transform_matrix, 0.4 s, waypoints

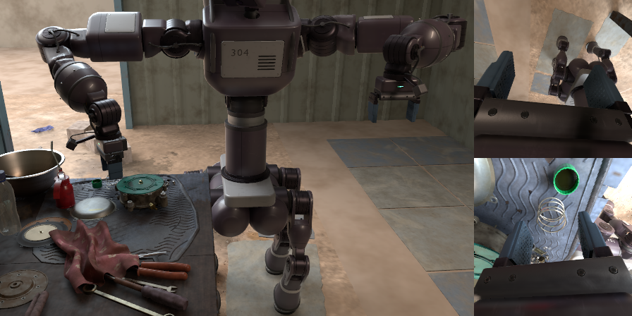R 441 -431 806, -1 0 -100, -90 -43 1, 62. L 553 337 986, 0 0 -100, 0 -100 0, 94. Camera 1677 -164 1341, -92 7 -38, 8 100 0
right matrix: 0.431 -0.902 -0.008 0.441 -0.902 -0.431 0.004 -0.431 -0.007 0.006 -1.000 0.806; gripper: 0.062
left matrix: 1.000 0.000 0.000 0.553 0.000 -1.000 0.000 0.337 0.000 0.000 -1.000 0.986; gripper: 0.094

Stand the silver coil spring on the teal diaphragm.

right matrix: 0.342 -0.940 -0.009 0.444 -0.940 -0.342 0.002 -0.432 -0.005 0.008 -1.000 0.776
